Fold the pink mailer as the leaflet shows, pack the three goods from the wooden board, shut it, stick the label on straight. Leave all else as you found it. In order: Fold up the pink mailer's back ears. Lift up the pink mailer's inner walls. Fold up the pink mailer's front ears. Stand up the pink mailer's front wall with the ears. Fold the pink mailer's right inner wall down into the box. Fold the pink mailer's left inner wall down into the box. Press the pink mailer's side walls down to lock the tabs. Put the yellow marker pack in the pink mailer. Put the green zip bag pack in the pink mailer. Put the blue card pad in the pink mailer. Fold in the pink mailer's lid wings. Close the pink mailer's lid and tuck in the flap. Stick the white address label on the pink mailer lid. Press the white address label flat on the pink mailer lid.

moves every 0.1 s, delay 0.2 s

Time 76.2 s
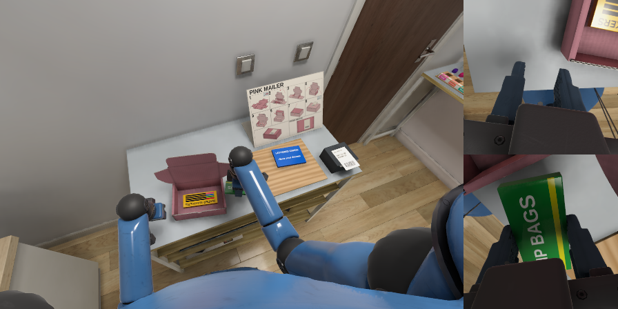C556 R500694340500600501503499600054e537647271 L430689310497598521599500514035e446649221 E492556

R442500496501492501500
R447500496501493501500
R460500497501495501500
R474500499501496501500
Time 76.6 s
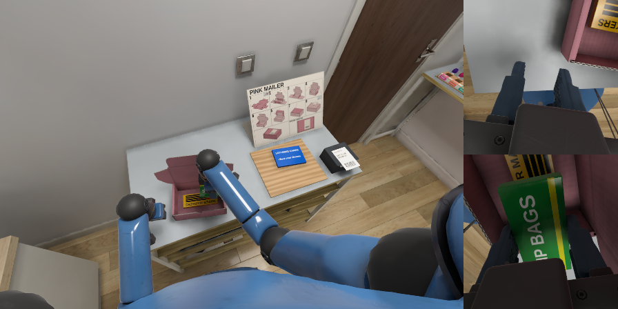C556 R474694338500600502491498600054e525642277 L431690310497598521599500514035e447649220 E492556

R487500500
hold
hold
hold
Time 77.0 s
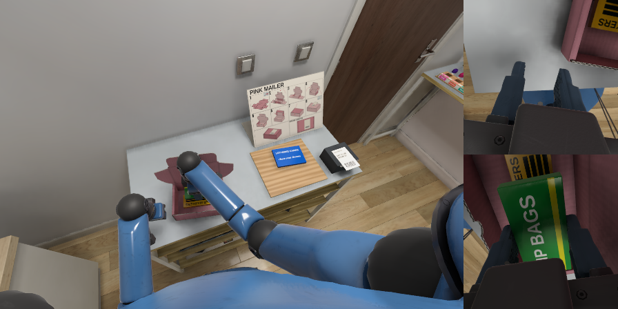C556 R464694337500600503486497599054e521640279 L431690310497598521599500514035e447649221 E492556

R500507499
R500517500499500500500
R500527500
R500532500499500500500
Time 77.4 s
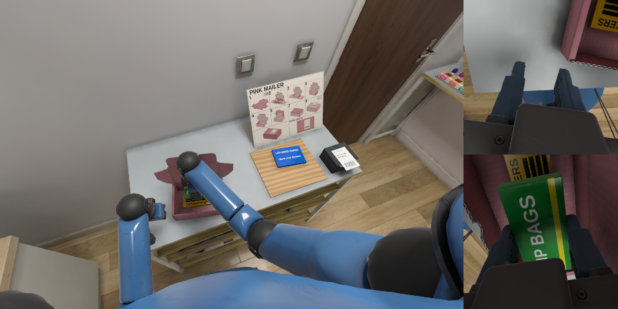C556 R464696337499600503486497599054e521640279 L430690310497598521599500514035e446649221 E492556

R501530500498500500500
R501522500
R500513500499500500500
R499506500
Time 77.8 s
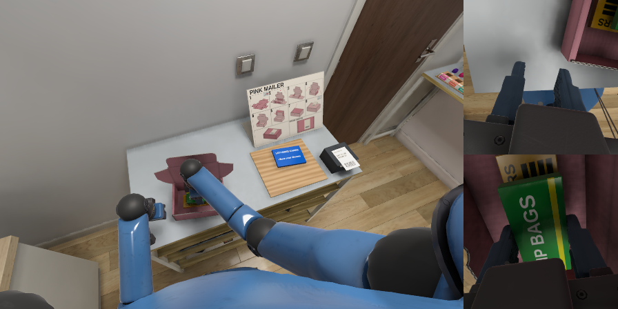C556 R464709337500600501486499599054e520639280 L431690310497598521599500514035e447649220 E492556

R500502500
hold
hold
R500500499
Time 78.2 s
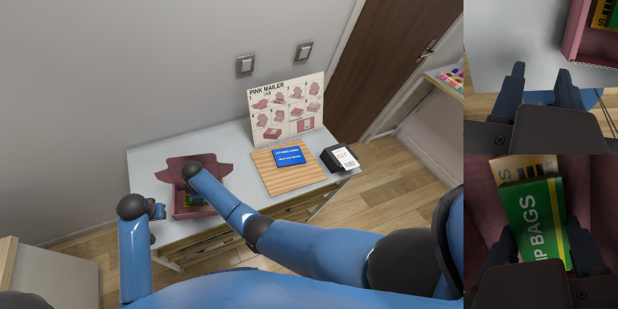C556 R464713337500600500486500599054e520639281 L431690310497598521599500514035e447649221 E492556

hold
hold
R500500500500500500514 L505500502
L510500504
L517500506
